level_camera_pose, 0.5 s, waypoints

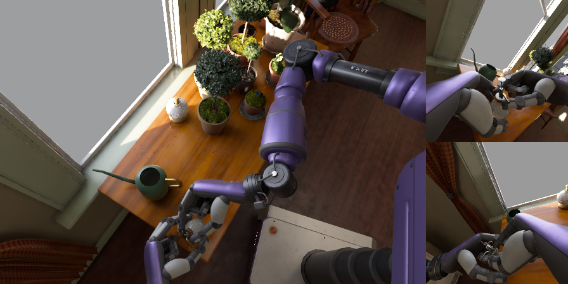R -28 939 126, -47 56 -68, -77 12 63, 14, tips 27 52 217, 27 105 219, 12 79 110, -18 75 98, -39 74 89. L -13 997 132, 69 38 62, 67 -1 -74, 63, tips 26 -36 218, 41 -125 219, 11 -125 219, -18 -75 98, -39 -73 89. Camera 1062, 5 90 43, 100 -5 0
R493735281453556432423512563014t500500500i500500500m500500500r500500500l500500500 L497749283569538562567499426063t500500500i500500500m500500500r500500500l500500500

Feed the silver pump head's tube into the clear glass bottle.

R493736281454556432423512563000t503530491i505474490l501500500 L497749283569538562567499426048t502468493i498517496m500517495r500499499l501500500
